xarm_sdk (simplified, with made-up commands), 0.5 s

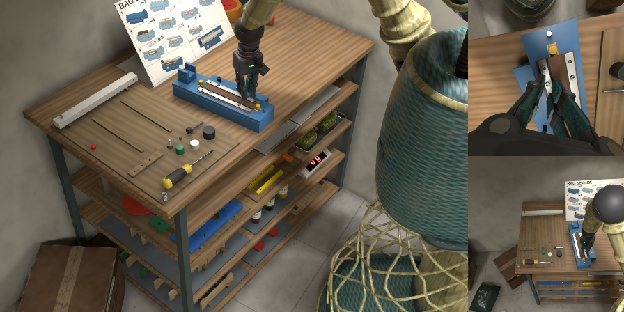R 537 -376 86, 2 -5 -100, 92 40 0, 15. Base. Camera 601 1131 1276, -1 -71 -70, -100 1 0
arm.set_servo_cartesian([537.3, -375.7, 86.1, -179.7, 2.9, 113.5])
arm.set_gripper_position(114)
base.move(0.0, 0.0, 0.0)

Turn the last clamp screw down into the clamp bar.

arm.set_servo_cartesian([543.5, -368.4, 85.2, -180.1, 2.5, 178.3])
